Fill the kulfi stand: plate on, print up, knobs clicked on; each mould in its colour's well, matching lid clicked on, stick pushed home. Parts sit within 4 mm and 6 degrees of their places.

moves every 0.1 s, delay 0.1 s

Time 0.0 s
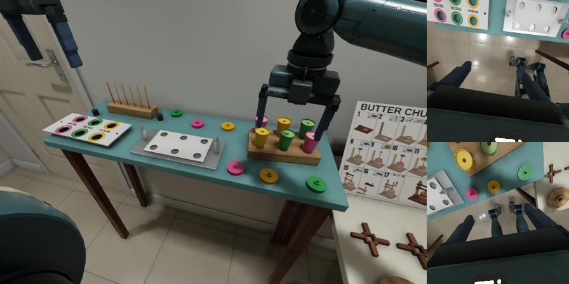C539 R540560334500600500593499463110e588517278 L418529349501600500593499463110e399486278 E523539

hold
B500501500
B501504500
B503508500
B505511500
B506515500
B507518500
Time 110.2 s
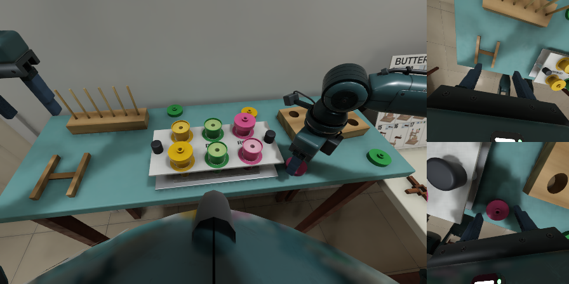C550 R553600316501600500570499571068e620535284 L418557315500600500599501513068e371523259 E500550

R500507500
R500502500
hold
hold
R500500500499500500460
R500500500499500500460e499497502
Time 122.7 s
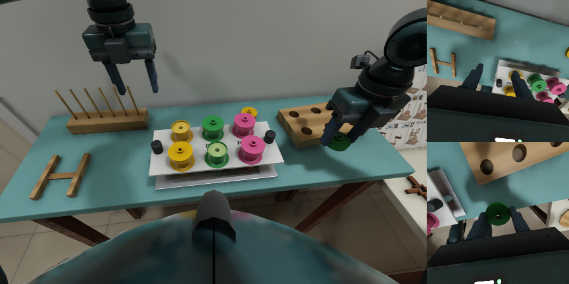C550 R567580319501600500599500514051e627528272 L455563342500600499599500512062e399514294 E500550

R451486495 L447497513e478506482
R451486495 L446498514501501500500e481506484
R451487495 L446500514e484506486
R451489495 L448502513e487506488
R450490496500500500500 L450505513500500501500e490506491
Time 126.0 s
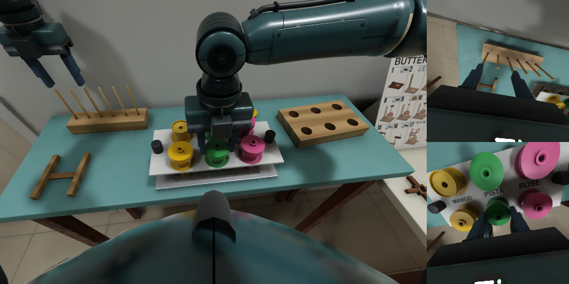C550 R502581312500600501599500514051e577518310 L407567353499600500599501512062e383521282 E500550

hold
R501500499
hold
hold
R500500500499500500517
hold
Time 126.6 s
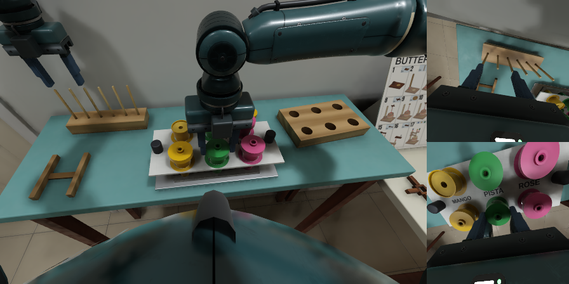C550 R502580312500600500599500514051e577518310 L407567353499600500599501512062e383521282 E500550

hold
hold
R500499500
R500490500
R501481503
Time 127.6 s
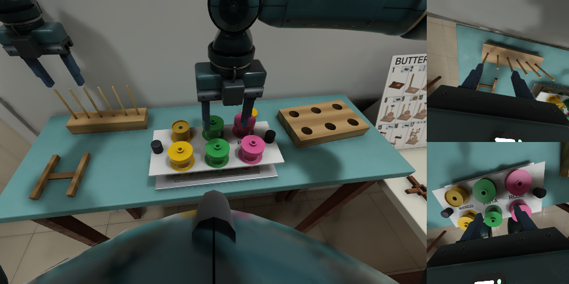C550 R507570324500600499599500514068e581515308 L407567353499600500599501511062e383521282 E500550

R524510549
R524514548501501500500
R523518547
R521523545e494513505
R520529542e491515506
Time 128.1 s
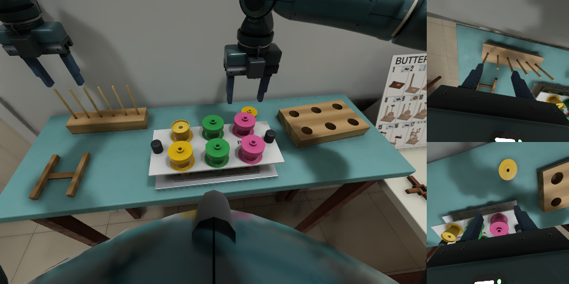C550 R520576350500600499599500513068e583522309 L407567353499600500599501512062e383521282 E500550

R517534534e491519506
R512537526e491521505
R506531515e492514504
R502520506501500499500e496510502
R500509502e498504501
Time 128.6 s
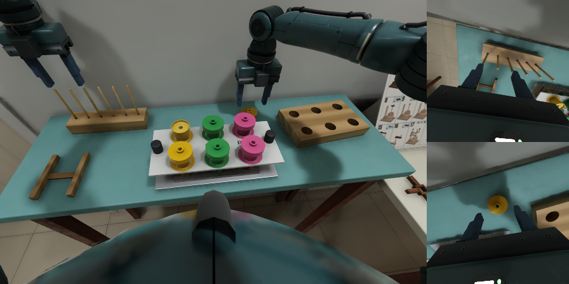C550 R528594367500600499599500513068e578531312 L407567353499600500599501512062e383521281 E500550

R500504500e500500500
Re501502500
hold
hold
hold
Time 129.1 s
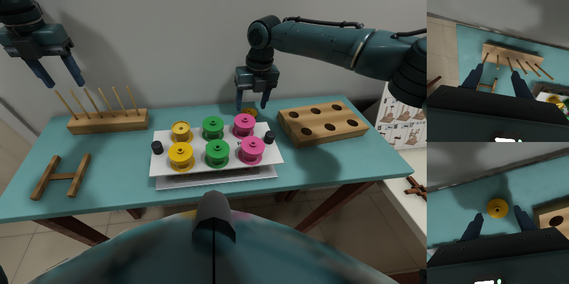C550 R528597367501600500599499513068e578533312 L407568353499600500599501512062e383521282 E500550

hold
R499508500
R499516500500499500500
R499517500
R500513500
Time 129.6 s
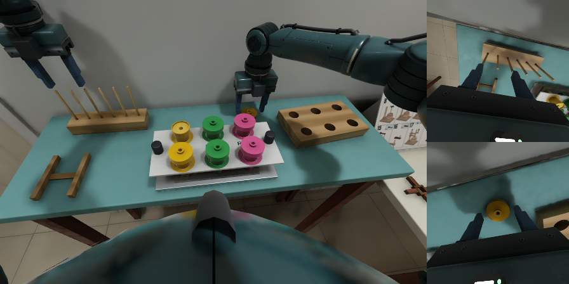C550 R528601367501600499599499514068e577535312 L407568353499600500599501512062e383521282 E500550

R500507500
hold
hold
R500500500501500501460
R500500500501500501460
R500500500500500500460
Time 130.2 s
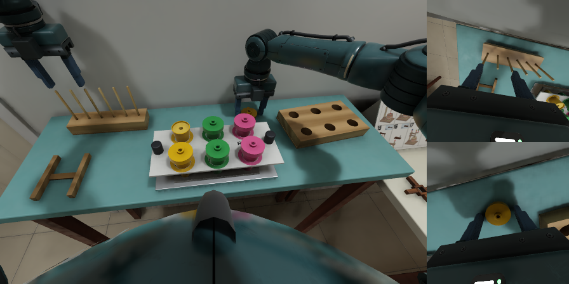C550 R528604367500600500599500514064e578537312 L407568353499600500599501512062e383521282 E500550

R500500500499500500460
R500500500500500500490
R500500500500500500490
R500498500500500500490
R499490499
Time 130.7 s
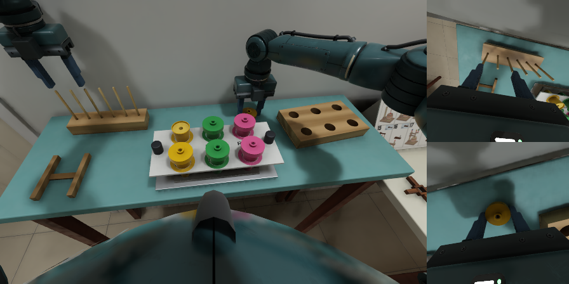C550 R528604367500600500599500514051e578537312 L407568353499600500599501512062e383521282 E500550

R498479498
R490467492e499480500
R481459485e496475500
R474460479
R469466476
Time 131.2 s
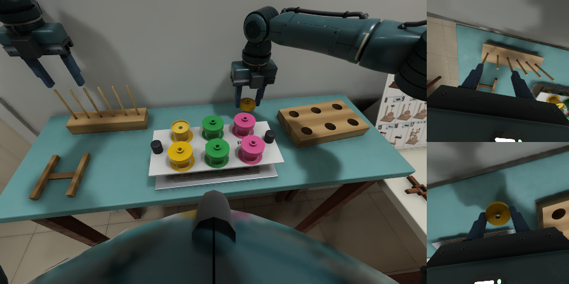C550 R523590364500600500599500514051e578528312 L407567353499600500599501512062e383521282 E500550

R465471473
R463475471
R461479469e481485501
R460483469e478486501
R459486468e475489501
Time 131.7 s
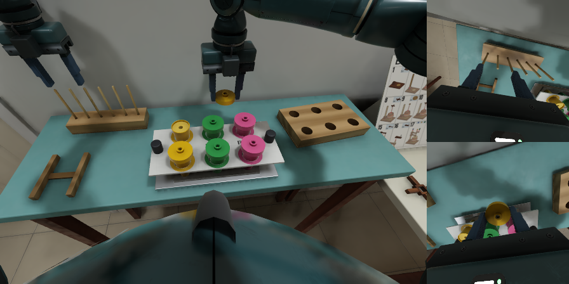C550 R505574348500600500599500514051e570520312 L407567353499600500599501511062e383521282 E500550

R460490468e472491501
R461496469
R464501472
R476506481
R488509491
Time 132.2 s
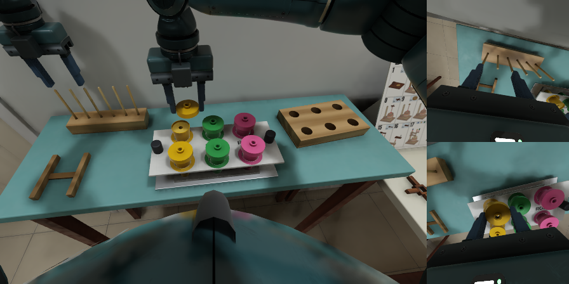C550 R483570331500600500599500514051e556516312 L407567353499600500599501512062e383521282 E500550

R496507497
R499503499
hold
hold
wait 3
L500500500500500500464
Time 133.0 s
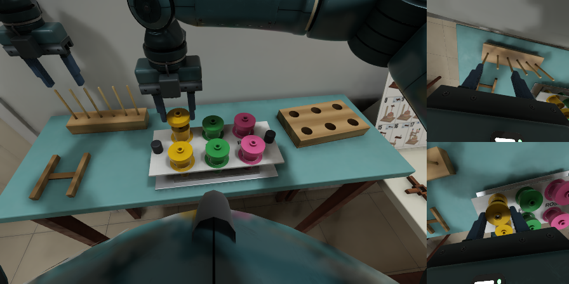C550 R480573328500600500599500514051e554517312 L407567353499600500599501512062e383521282 E500550

hold
hold
hold
hold
hold
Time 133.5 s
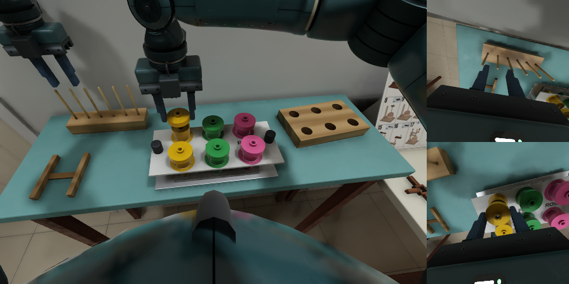C550 R480573328500600500599500514051e554517312 L407567353499600500599501512034e383521282 E500550

hold
hold
R500503500 L500503500
R500509500 L500508499
R501512500 L500514499
R501511500 L500519500500500499500
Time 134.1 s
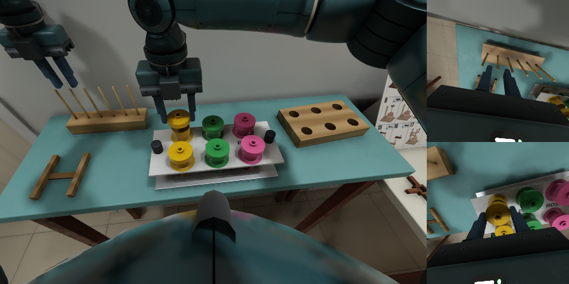C550 R480574328500600500599500514051e554518312 L407569353499600500599501511026e383521281 E500550

R500509500 L500518500
R500508500 L500512500
R500508500 L500506500
R500509500 L500502500
R500510500
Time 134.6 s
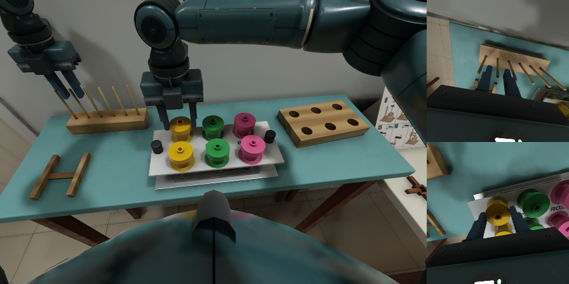C550 R480580328500600500599500514051e554521313 L407576353500600500599500511026e382524281 E500550

R500512499
R500513500e498504501
R500513500e499501500
R500510500e500502500
R500504499
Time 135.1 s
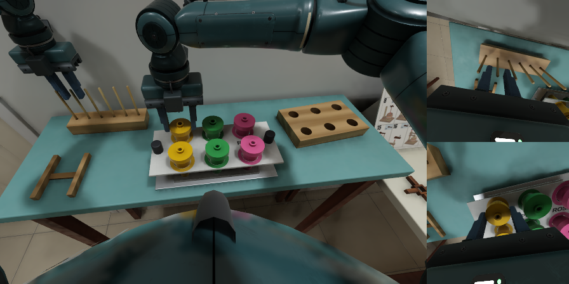C550 R480581329500600501599500514051e553521313 L407576353500600500599500511026e382525282 E500550

R500501499
hold
hold
hold
hold
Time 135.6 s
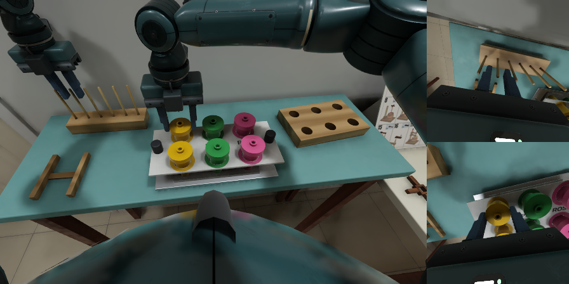C550 R480580328500600501599500514051e554520313 L407576353500600500599500511026e382524281 E500550

R500501500499500500517 L500500500500500500474
hold
hold
hold
hold
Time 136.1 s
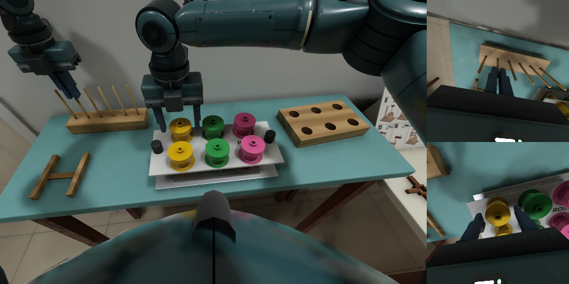C550 R480581328500600500599500514068e554520313 L407576353500600500599500511005e382524281 E500550

hold
R500495500 L500496500
R500486500 L500487500
R508478499 L501477500
R522474497 L502470499
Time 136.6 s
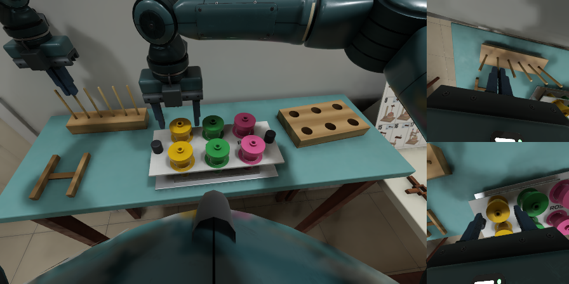C550 R480576328500600500599500514068e554519312 L407572353500600500599500512005e382524281 E500550

R536475495 L511468493e503485499
R546480494 L524468486
R551485493e548492490 L533472480
R552489493e548494487 L537476477499499500500
R551491493e547497484 L539479476499499500500
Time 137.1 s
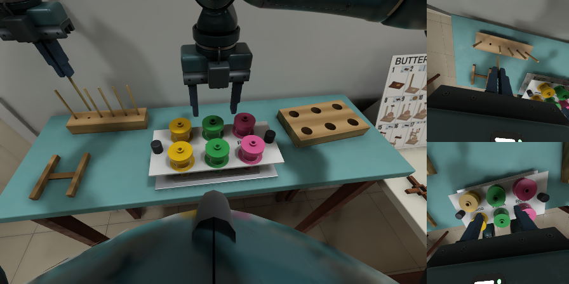C550 R503565326499600500599500514068e574514309 L418556346500600500599500512005e383517280 E500550

R552493493 L540482476
R553494493499500499500 L540484476
R553494493 L541484475
R552494493 L542485474
R553495493e540505468 L542487474e514485507
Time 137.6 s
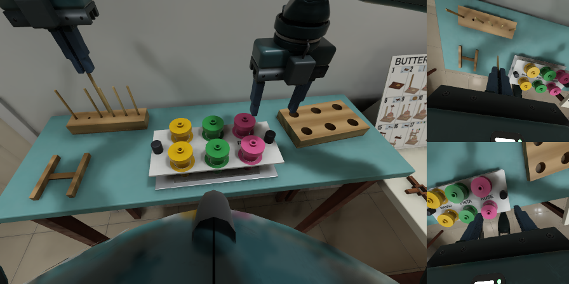C550 R532562322500600500599500514068e600515298 L441546333499600500599501512005e387511282 E500550

R553496494 L542489475e516483507
R553496493 L542490475
R552496493 L543492474500499500500
R553496493 L543495474
R551497494 L541500475
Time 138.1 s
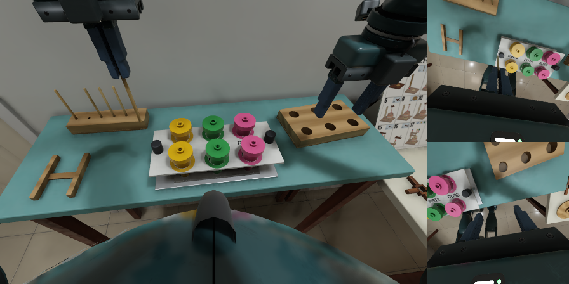C550 R562559319500600499599500514068e621520280 L465540319499600500599501513005e397502287 E500550

R548497494 L537506477
R539498495 L528510483e517493506
R526499497 L515513491e508497503
R513499499 L505510497
R505499500 L501506500
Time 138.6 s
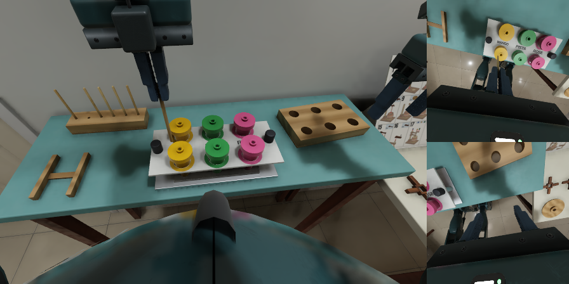C550 R582558316500600499599500514068e630526264 L480544310499600500599501513005e407497292 E500550

hold
hold
hold
hold
L505504500
L510508500
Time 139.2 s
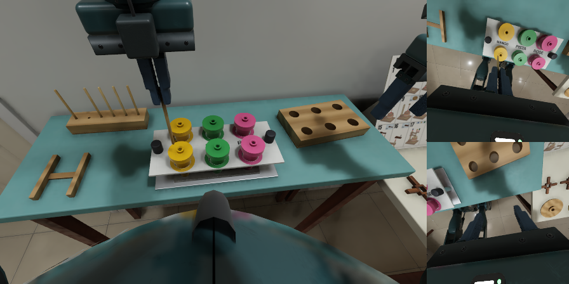C550 R583557316500600499599500514068e630526263 L481545310499600500599501513005e407498292 E500550

L508509501
L502510501
L499514500500500499500
L500519500
L500525500
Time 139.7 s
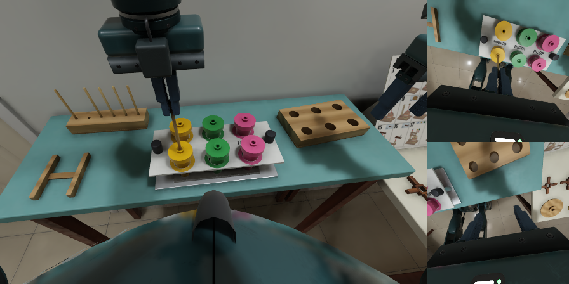C550 R583557316500600499599500514068e630526263 L483552310500600500599500513005e409500295 E500550

L500529500
L500528500
L500524500
L500519500
L500512500e501502501
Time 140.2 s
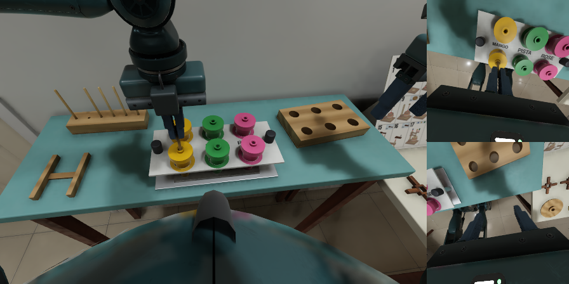C550 R583558316500600499599500514068e630526263 L483566310500600500599500513005e409506298 E500550

L500504499
L500501500
hold
hold
hold
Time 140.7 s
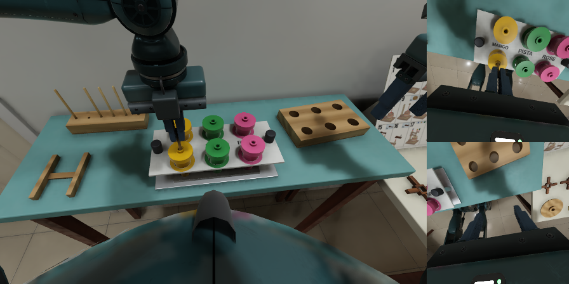C550 R583557316500600499599500514068e630526263 L483567310500600500599500513005e409506298 E500550

L500501500500500500522
hold
L500500500
hold
hold
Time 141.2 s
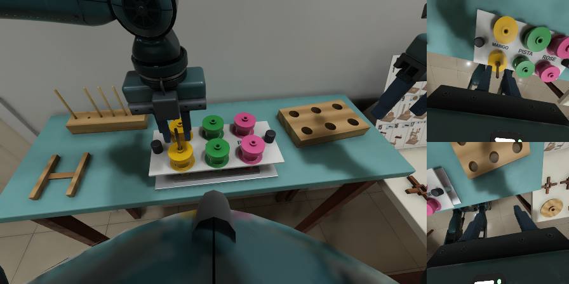C550 R583557316500600499599500514068e630526263 L483568310500600500599500513027e409506298 E500550

hold
L500495500
L500486500
L498477502
L493469505
